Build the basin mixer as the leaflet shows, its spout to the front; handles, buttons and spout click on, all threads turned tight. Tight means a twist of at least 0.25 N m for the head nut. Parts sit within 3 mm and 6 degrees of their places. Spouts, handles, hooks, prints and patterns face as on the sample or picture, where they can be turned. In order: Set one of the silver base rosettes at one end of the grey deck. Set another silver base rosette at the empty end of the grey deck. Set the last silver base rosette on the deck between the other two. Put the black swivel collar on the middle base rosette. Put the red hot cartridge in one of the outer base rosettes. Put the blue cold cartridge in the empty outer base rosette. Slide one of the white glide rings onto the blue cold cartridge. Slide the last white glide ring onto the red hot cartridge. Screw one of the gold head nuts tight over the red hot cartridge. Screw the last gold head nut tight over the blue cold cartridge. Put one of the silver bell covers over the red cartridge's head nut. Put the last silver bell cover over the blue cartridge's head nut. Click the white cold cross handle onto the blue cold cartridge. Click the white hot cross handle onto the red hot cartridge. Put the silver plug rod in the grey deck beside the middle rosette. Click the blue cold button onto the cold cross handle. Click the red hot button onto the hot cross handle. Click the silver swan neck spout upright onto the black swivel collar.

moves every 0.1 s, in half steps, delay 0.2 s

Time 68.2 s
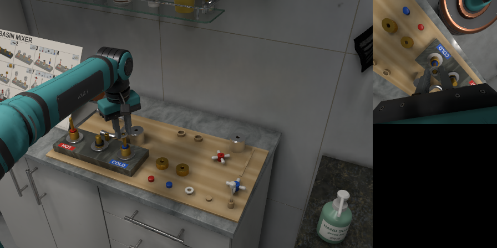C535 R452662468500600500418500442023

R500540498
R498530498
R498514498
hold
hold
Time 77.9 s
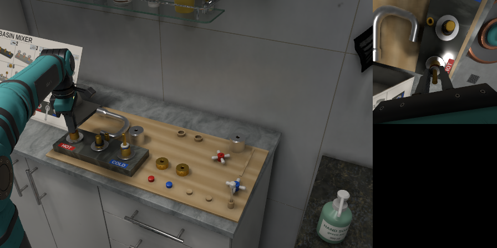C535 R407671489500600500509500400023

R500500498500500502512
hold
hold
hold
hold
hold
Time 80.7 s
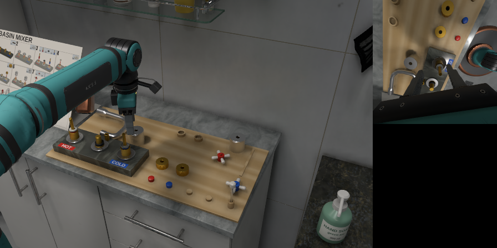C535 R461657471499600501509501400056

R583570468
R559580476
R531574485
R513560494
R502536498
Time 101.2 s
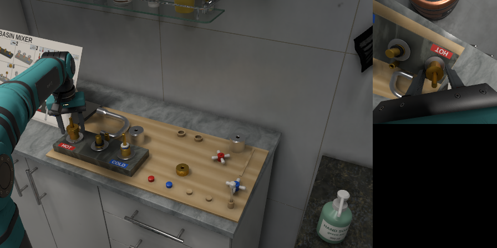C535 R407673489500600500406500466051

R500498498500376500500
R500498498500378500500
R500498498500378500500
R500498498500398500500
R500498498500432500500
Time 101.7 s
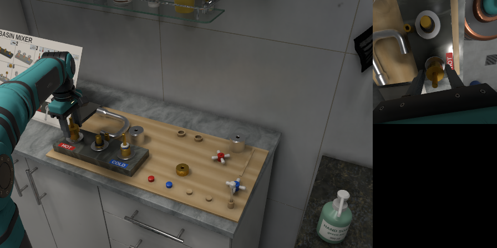C535 R407673489500600500473500404051

R500498498500466500500
hold
hold
hold
R500496498500502500460
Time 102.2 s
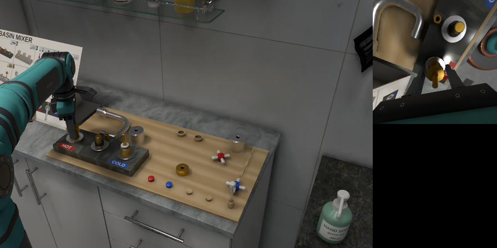C535 R407674489500600500523500403051

R500496498500502500460
R500498498500500500460
R500498500500500500490
R500498500500500500490
R500498500500500500490
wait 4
R500498500500542500500
R500498500500586500500
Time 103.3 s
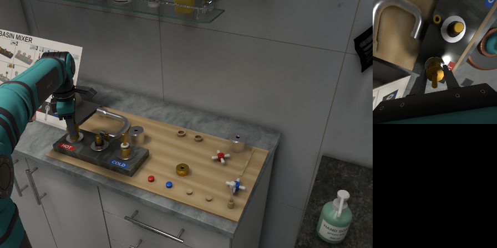C535 R407673489500600500523500403039

R500498500500618500500
R500498500500624500500
R500498500500626500500
R500498500500626500500
R500498500500626500500
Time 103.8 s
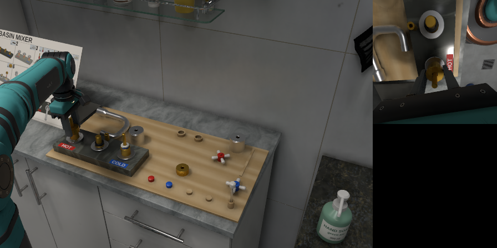C535 R407673489500600500464500407039

R500498500500626500500
R500498500500626500500
R500498500502626500500
R500498500502626500500
R500498500502626500500
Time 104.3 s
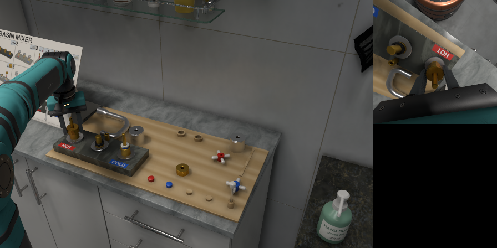C535 R407673489500600499403500476039

R500498500502626500500
R500498500500626500500
R500498500500626500500
R500498500500626500500
R500498500500626498500
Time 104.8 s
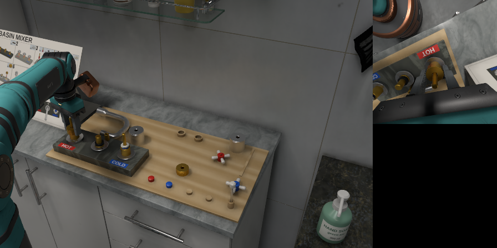C535 R407674489500600500425500566039

R500498500500626498500
R500498500500628498500
R500498500500628500500
R500498500500626500500
R500498500500626500500
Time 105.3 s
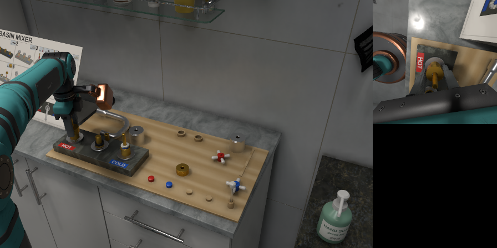C535 R407674489500600500512500599039

R500498500500626500500
R500498500500620500500
R500498500500584500500
hold
hold
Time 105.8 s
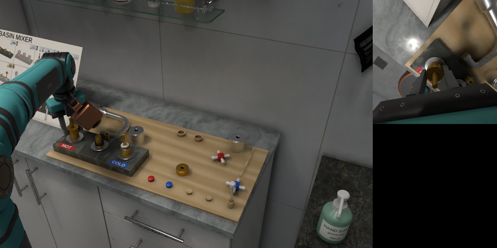C535 R407674489500600500588500547039

hold
hold
R500498500500500500512
hold
hold
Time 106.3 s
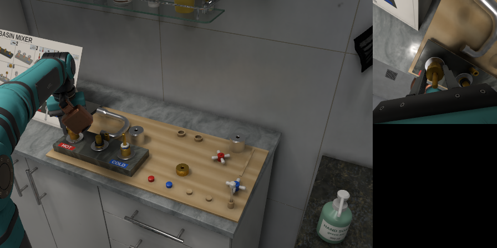C535 R407674489500600500595500530039

hold
R501496496500478500500
R500498498500438500500
R500498498500402500500
R500498498500382500500
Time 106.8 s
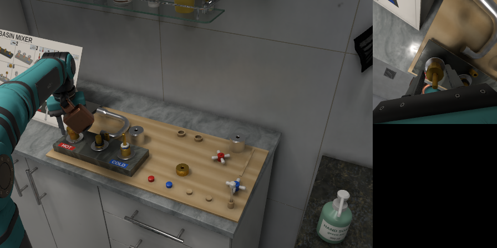C535 R407674489500600500593500537051

R500498498500376500500
R500498498502376500500
R500498498502376500500
R500498498502376500500
R500498498500376500500
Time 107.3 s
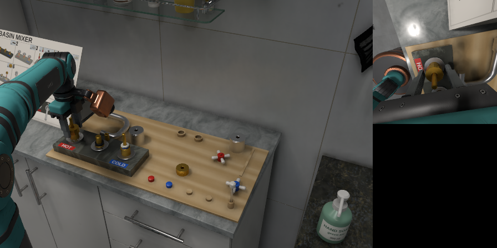C535 R407674489500600500528500596051

R500498498500378500500
R500496498502378500500
R500496498502376500500
R500498498502376500500
R500498498500376500500
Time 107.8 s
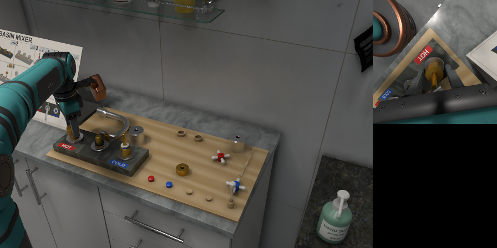C535 R407674489500600500438500578051

R500498498500378500500
R500498498500376500500
R500498498500376500500
R500498498500376502500
R500498498500378502500
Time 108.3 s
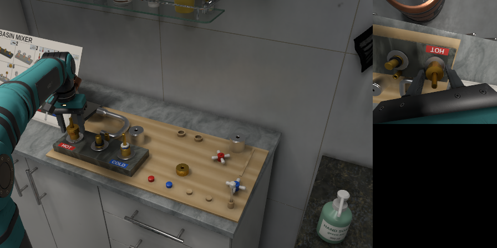C535 R407674489500600500400500494051

R500498498500378502500
R500498498500376500500
R500496498500376500500
R500496498500376500500
R500498498500378500500
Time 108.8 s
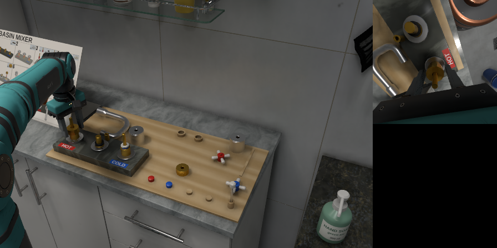C535 R407674489500600500447500415051

R500498498500398500500
R500498498500432500500
R500498498500466500500
hold
hold
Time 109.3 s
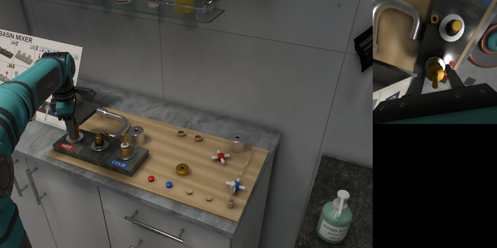C535 R407674489500600500520500402051

hold
R500498498500502500460
R500498498500502500460
R500498498500500500460
hold
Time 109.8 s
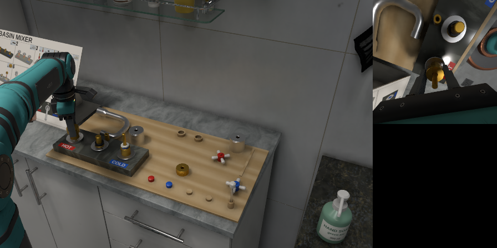C535 R407674489500600500523500403039

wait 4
R500498500500546500500
R500498500500592500500
R500498500500626500500
R500498500500634500500
R500498500500636500500
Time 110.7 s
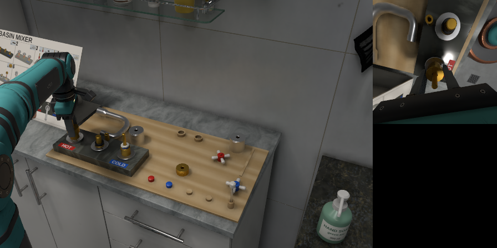C535 R407674489500600500499500400039

R500498500500634500500
R500498500500634500500
R500498500500634500500
R500498500500636500500
R500498500500636500500
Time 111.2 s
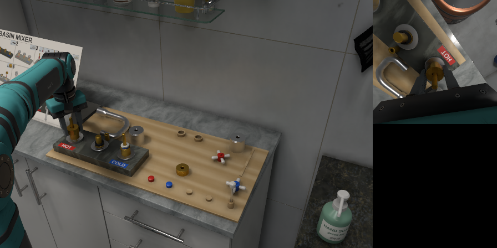C535 R407674489500600500414500449039

R500498500500636500500
R500498500500636500500
R500498500500636500500
R500498500500634500500
R500498500500634500500
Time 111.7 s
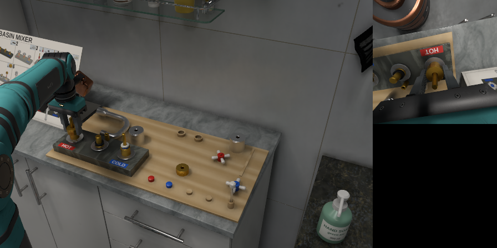C535 R407674489500600500412500548039

R500498500500636500500
R500498500500636500500
R500498500500636500500
R500498500500634500500
R500498500500630500500
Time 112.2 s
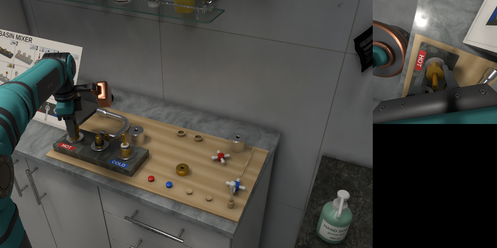C535 R407674489500600500497500600039

R500498500500608500500
R500498500500580500500
R500498500500548500500
hold
hold
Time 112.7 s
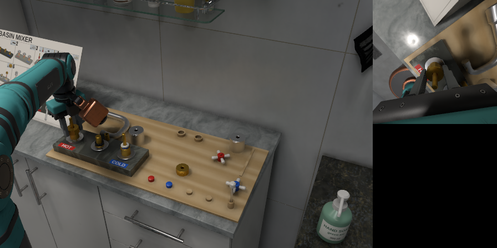C535 R407674489500600500575500567039

hold
hold
R502498498500506500512
hold
hold
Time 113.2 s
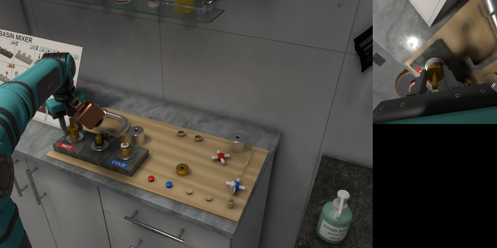C535 R407674489500600500580500560041

hold
hold
hold
R498478498
R501456496
R514432492500494500500
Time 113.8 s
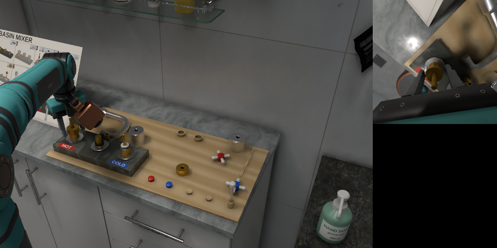C535 R407674489500600500581500558051

R531422485500486500500
R561426476500474500500
R585440466500464500505
R603456459500458500500
R609468456500456498500
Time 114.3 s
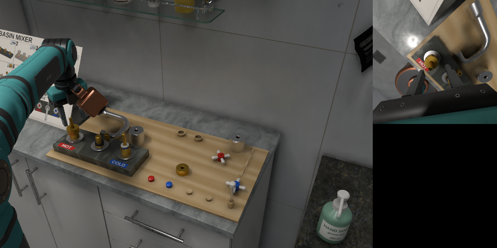C535 R412661488500600500577500564051

R612480455500454498500
R612486455500454498500
R612492455500454498500
R609498456500454498500
R609504456500454498500
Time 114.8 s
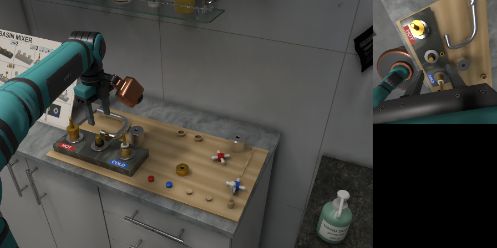C535 R435654479500600500551500586056

R611508457500454498500
R612512455500454498500
R612516455500454498500
R609522456500454498500
R609528456500454498500
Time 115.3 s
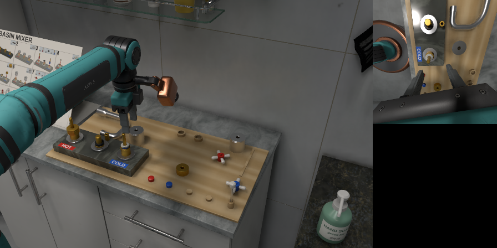C535 R460655470499600500517500598056

R609540456498454498500
R609552456498454498500
R598570460500458498500
R583580466500464498500
R555578477500476498500
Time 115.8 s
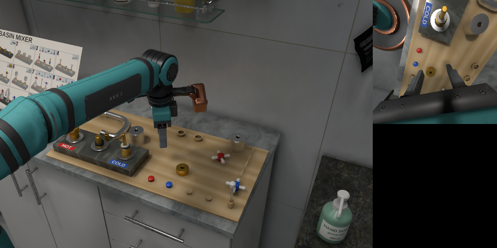C535 R484662461499600500482500598056

R531564487
R511540494
R503516496500498498500
hold
hold
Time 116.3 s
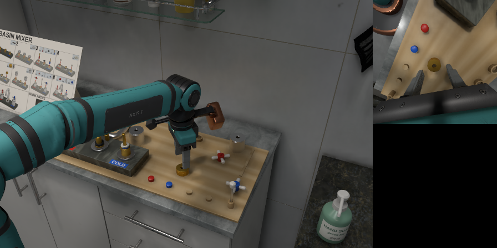C535 R496678457500600500465500594056

hold
R498508498
R498518498
R498532498
R498538500
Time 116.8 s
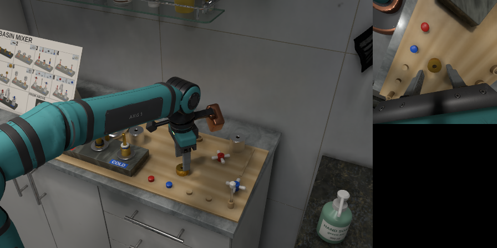C535 R497679456500600500465500594056

R498538498
R498532498
R498518498
hold
hold
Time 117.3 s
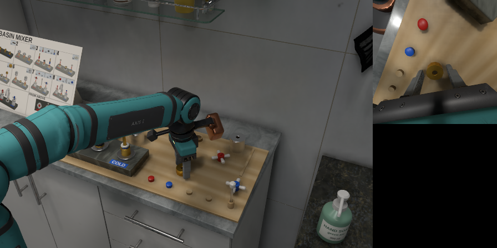C535 R496687456500600500465500594056

R498498500500500500460
R498498500500500500460
R498498500500500500460
R498498498500500500490
R498498498500500500490
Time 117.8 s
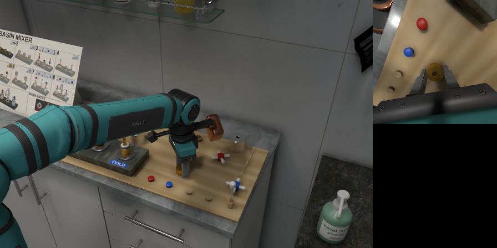C535 R496688456500600500465500594039

R498498498500500500490
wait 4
R496480499
R490462500500498500500
R470436507500492500500
R451418514500484500500
R429410520500476500500
R417410522500472500500
R408416525500468502500
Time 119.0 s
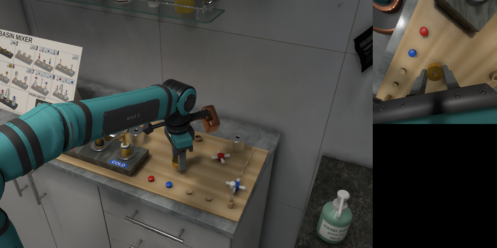C535 R492679458500600500461500592039

R402420525502468502500
R398428527502466502500
R396434528500464500500
R396448528500464500500
R402464527500466502500
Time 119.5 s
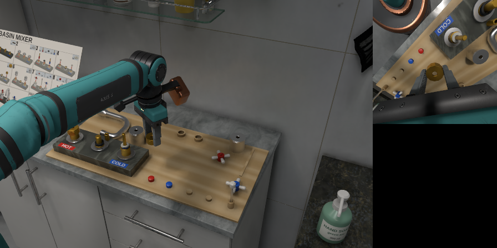C535 R473661463500600500440500580039

R423490521502474502500
R449510513502484502500
R475516506
hold
hold
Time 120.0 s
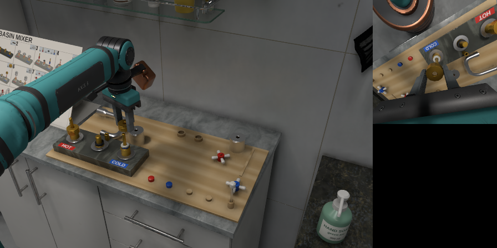C535 R454655468500600500424500564039

hold
R500508498
R500518498
R500526498
R498526500
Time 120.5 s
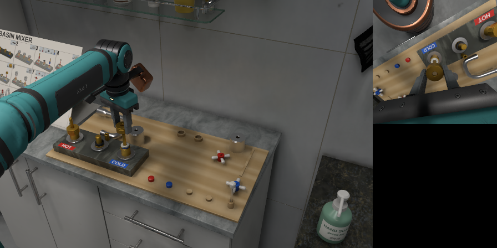C535 R453657469500600500423500564039

R498526500
R498524498
R500524498500498500500
R500526498
R500534498
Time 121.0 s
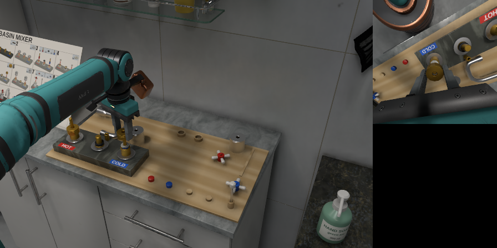C535 R452663469500600500423500564039

R498540498
R498538498
R498530498
hold
hold
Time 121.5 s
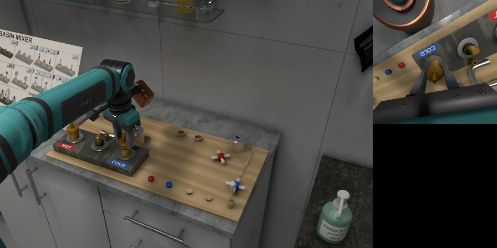C535 R452671469500600500423500563039

R500502500
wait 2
R500502500500540500500
R500502500500582500500
R500502498500610500500
R500502498500618500500
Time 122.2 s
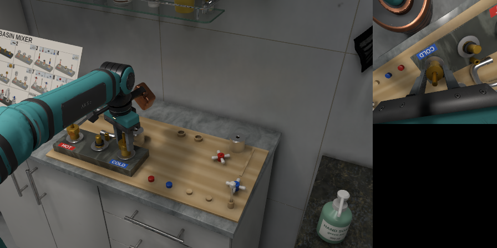C535 R452672468500600500431500572039

R500502498500618500500
R500502498500618500500
R500502498500618500500
R500502498500618500500
R500502498500618500500
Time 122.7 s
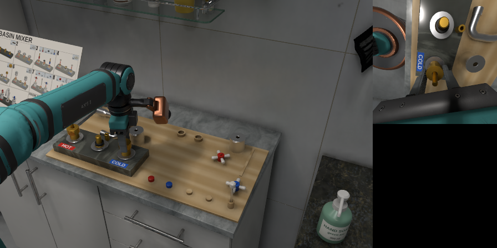C535 R452672468500600500513500599039

R500502498500618500500
R500502498500620500500
R500502498500620500500
R498502498500618500500
R498502498500612500500
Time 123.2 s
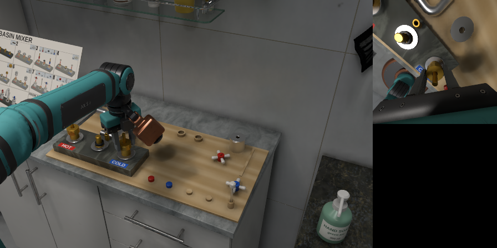C535 R452672468500600500586500551039

R500502498500578500500
R500502498500540500500
hold
hold
hold
